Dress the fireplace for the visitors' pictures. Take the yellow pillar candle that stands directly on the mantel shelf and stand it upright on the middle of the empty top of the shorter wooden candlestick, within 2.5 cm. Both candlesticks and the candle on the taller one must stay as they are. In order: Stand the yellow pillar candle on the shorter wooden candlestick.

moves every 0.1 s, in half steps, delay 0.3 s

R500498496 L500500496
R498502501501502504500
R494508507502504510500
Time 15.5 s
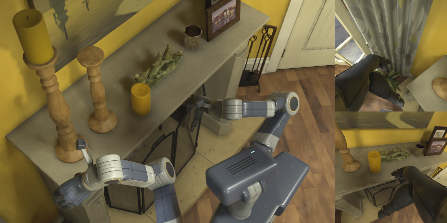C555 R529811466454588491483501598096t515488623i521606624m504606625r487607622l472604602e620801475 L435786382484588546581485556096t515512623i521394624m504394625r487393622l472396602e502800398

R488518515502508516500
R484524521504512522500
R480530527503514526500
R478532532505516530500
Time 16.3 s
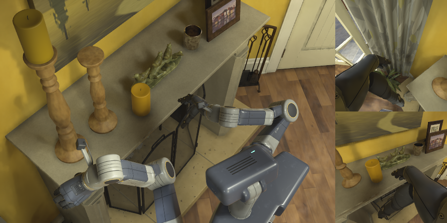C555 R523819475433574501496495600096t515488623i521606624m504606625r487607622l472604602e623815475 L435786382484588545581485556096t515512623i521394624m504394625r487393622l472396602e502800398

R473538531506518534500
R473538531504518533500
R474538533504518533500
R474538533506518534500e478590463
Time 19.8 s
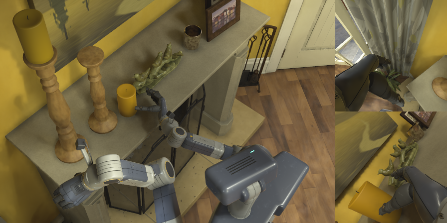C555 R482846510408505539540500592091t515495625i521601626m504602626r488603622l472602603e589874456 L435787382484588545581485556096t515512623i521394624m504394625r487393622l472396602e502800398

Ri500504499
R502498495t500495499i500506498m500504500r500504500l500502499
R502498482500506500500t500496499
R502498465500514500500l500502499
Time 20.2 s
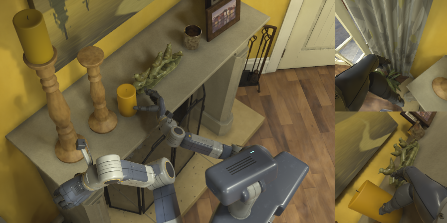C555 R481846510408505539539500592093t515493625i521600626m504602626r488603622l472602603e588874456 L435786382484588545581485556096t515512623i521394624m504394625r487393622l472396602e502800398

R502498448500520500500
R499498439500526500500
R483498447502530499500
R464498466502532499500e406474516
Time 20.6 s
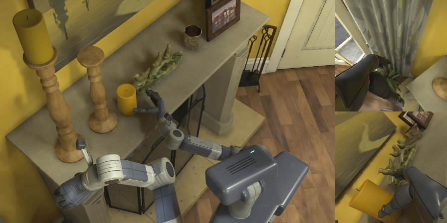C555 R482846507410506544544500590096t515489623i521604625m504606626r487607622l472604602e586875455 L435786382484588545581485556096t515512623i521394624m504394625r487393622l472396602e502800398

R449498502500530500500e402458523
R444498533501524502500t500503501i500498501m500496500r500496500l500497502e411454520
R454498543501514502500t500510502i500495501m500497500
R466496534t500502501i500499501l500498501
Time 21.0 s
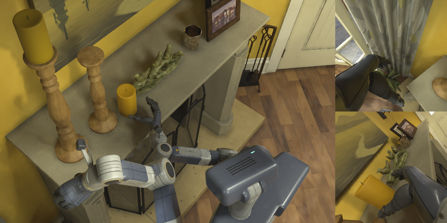C555 R479846498422506562562500578096t515488623i521604625m504606626r487607622l472604602e571874454 L435786381484588545581485556096t515512623i521394624m504394625r487393622l472396602e502800398

R479496523m500499500
R488498515
R493498505t500499500
hold
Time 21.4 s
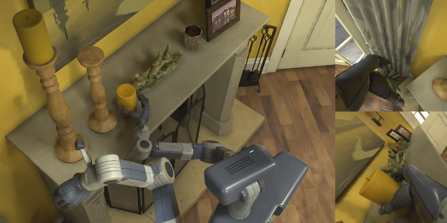C555 R468846506430505571571500570092t515495625i521600626m504603626r488603622l472601604e557866457 L435787382485588545581485556096t515512623i521394624m504394625r487393622l472396602e502800398

hold
hold
hold
hold
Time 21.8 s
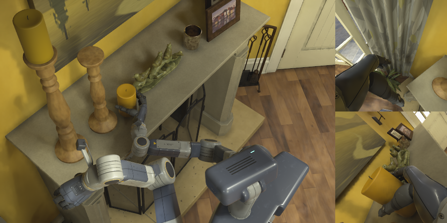C555 R466845508429505571571500571096t515491624i521602625m504603626r488603622l472600605e556865458 L435786381484588546581485556096t515512623i521394624m504394625r487393622l472396602e502800398

R504498499
R506500498
hold
R501498497
hold
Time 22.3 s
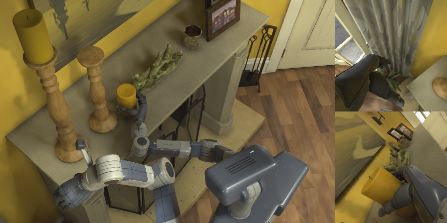C555 R466845508429505571571500571096t515491624i521602625m504603626r488603622l472600605e556865458 L435787381484588545581485556096t515512623i521394624m504394625r487393622l472396602e502800398

hold
Rt500505500i500494500m500496500r500495500l500495502
hold
Rt500502501i500495500m500496500r500495500l500495502
Rt500499501i500495500m500495500r500495500l500494501
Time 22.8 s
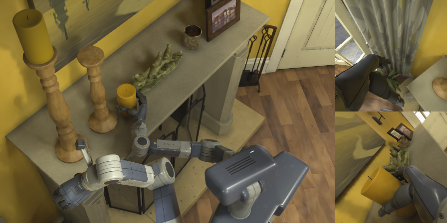C555 R466845508429505571571500571096t515491624i521602625m504602626r488602622l472599605e556865458 L435787382484588545581485556096t515512623i521394624m504394625r487393622l472396602e502800398

Ri500495500r500495500l499497501
Ri500495500m500495500r500495500l499501500
Rt500499500i500495500m500495500r500495500
Ri500499500m500495500r500495500
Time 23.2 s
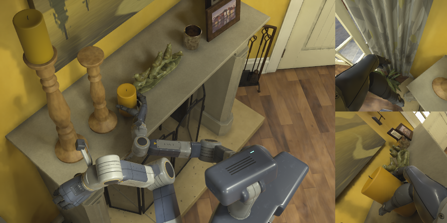C555 R467845508430505571571500570086t515493625i521593625m504596625r488595622l473588609e556865458 L435787381484588545581485556096t515512623i521394624m504394625r487393622l472396602e502800398

Rm500495500r500499500
Rt500508502i500496501m500499500r500499500
Rt501525503i500487500m500495499r500497500l500499500
Rt502541501i499478499m500490499r500495500l500498501
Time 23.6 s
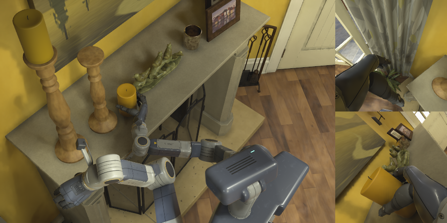C555 R467845509430505571571500570084t515492624i521591625m504591626r488590622l472590609e556865458 L435786382484588545581485556096t515512623i521394624m504394625r487393622l472396602e502800398

R500498496t502544499i499475498m500487499r500493500l500498501
Rt502542498i499474498m500486499l500497501
R500494496r500492500l500499500
R500484496m500486498
R500468496l500501500
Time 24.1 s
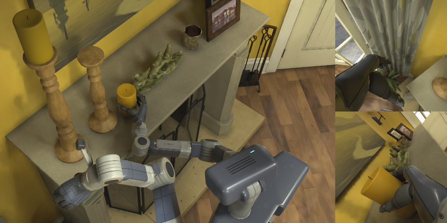C555 R467845508429505571571500571076t515499626i521590625m504591625r487591622l472589609e556865458 L435786382484588545581485556096t515512623i521394624m504394625r487393622l472396602e502800398

R503446497
R504426494500498500500e486472520
R504408494500494500500e488466526
R506396493501488502500e491464527
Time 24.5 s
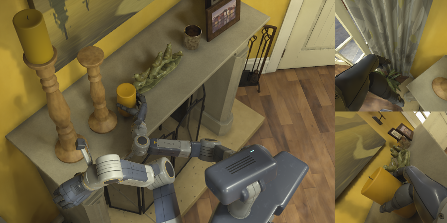C555 R466843508429506571571500571076t514499626i520589626m503590625r487590622l472587610e555865458 L435787382484588545581485556096t515512623i521394624m504394625r487393622l472396602e502800398

R507392491501484502500e494464525
R508390486503482501500e493460526
R507388485502482499500e490456525
R508388482500482500500e486450524
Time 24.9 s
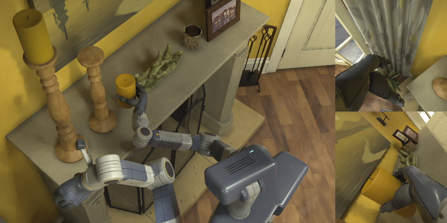C555 R466826508426506567567500574076t514499626i520589626m503590625r487590622l472588610e553858463 L435786382484588545581485556096t515512623i521394624m504394625r487393622l472396602e502800398

R510388479501482502500e485446523
R510388479501484502500e484444521
R510388481500482500500e484436521
R510390479502482499500l499500500e483436517
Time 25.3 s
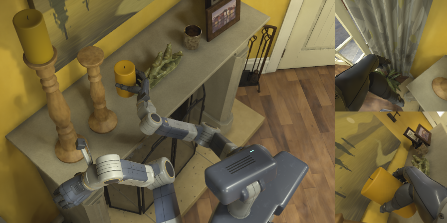C555 R467802505418506557557500582076t514499626i520589626m503590625r487590622l472588610e551849469 L435787382484588545581485556096t515512623i521394624m504394625r487393622l472396602e502800398

R510390481503482501500e483434513
R506390483501482502500e484430510
R505388483500482500500e480424503
R502388482500482500500e480422499
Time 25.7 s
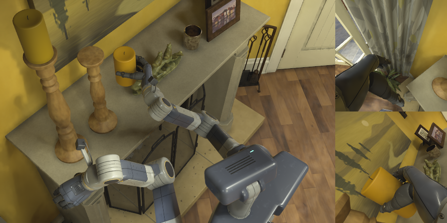C555 R469779502411506545545500589076t514499626i520589626m503590625r487590622l472588610e548836473 L435787382485588545581485556096t515512623i521394624m504394625r487393622l472396602e502800398

R499388485501484502500e486420497 Le498504501
R497396491501484502500e489424493
R495408491500486500500e492434490
R495428493500490500500
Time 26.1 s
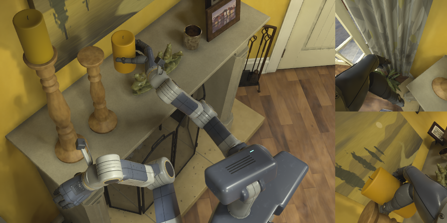C555 R469755498406506532532500595076t514499626i520589626m503590625r487590622l472588610e544819474 L435786382484588545581485556096t515512623i521394624m504394625r487393622l472396602e502800398

R496446495501492502500
R499464496
R500482496
hold
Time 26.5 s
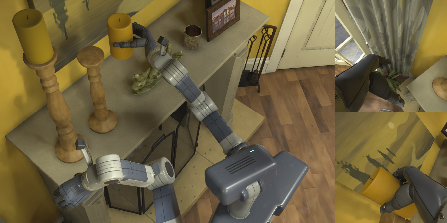C555 R467736497403506522522501597076t514499626i520589626m503590625r487590622l472588610e542804472 L435787382484588545581485556096t515512623i521394624m504394625r487393622l472396602e502800398

hold
hold
Rt502541498m502487499r501492500l498501500
R504496492
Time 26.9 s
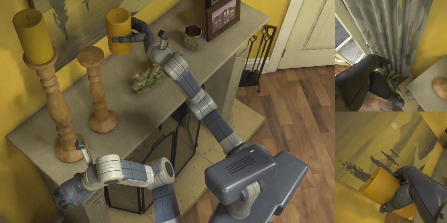C555 R467732497402505520520500598076t514499626i520589626m503590625r487590622l472588610e542801471 L435787382484588545581485556096t515512623i521394624m504394625r487393622l472396602e502800398

R503496490
hold
Rr501493500l502500500
hold
hold
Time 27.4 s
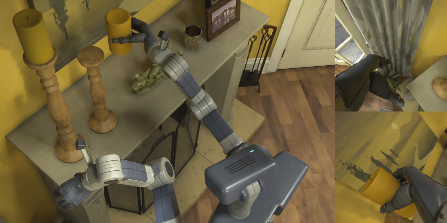C555 R467732497402505520521500598076t513498625i520589626m504590626r487590622l470589610e541801471 L435787382484588545581485556096t515512623i521394624m504394625r487393622l472396602e502800398

R488496491
R471496490
R452498486500498500500t505541498m500488498
R440500482
R430500479500500500500
